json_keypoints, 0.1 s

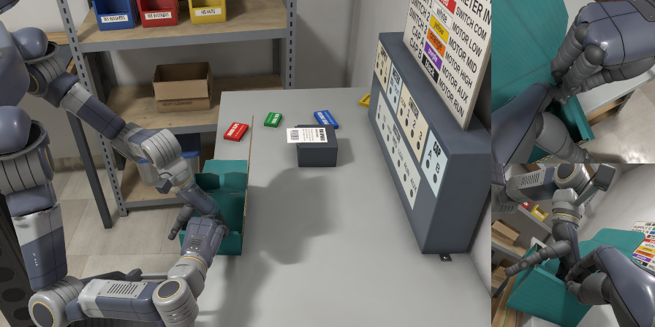R 411 -284 880, 34 63 -70, 32 62 72, 0, tips 15 49 122, 21 57 126, 4 53 125, -13 47 121, -28 49 109. L 387 -249 834, -30 -17 -94, -92 31 24, 96, tips 15 10 123, 18 -104 125, 4 -100 125, -13 -96 122, -27 -96 106. Base. Camera 340 -992 1614, 18 77 -61, 96 -26 -4
{"right": {"points": [370.3, -360.2, 963.9, 407.5, -290.4, 873.1, 413.8, -278.0, 887.5], "thumb": [14.9, 48.6, 122.2], "index": [21.4, 56.7, 126.1], "middle": [3.8, 53.3, 125.1], "ring": [-12.5, 46.9, 121.5], "little": [-27.6, 49.1, 108.8]}, "left": {"points": [423.4, -229.1, 946.2, 333.9, -231.5, 847.4, 440.7, -267.4, 819.7], "thumb": [15.2, 10.4, 123.5], "index": [18.1, -103.5, 124.8], "middle": [3.8, -100.2, 125.4], "ring": [-12.6, -95.6, 121.6], "little": [-27.4, -96.0, 106.1]}, "base": [0.0, 0.0, 0.000]}

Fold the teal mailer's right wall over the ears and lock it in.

{"right": {"points": [374.8, -357.7, 968.1, 409.9, -288.5, 875.9, 416.4, -275.9, 890.1], "thumb": [15.5, 50.1, 122.0], "index": [21.1, 51.4, 124.5], "middle": [4.2, 48.3, 124.4], "ring": [-12.5, 47.8, 121.5], "little": [-27.6, 49.0, 109.8]}, "left": {"points": [423.4, -231.3, 945.7, 334.3, -233.4, 846.9, 440.0, -269.8, 819.4], "thumb": [15.5, 9.3, 123.8], "index": [20.6, -101.4, 125.8], "middle": [3.7, -100.1, 125.4], "ring": [-12.6, -96.1, 121.6], "little": [-27.8, -96.6, 106.2]}, "base": [0.0, 0.0, -0.001]}
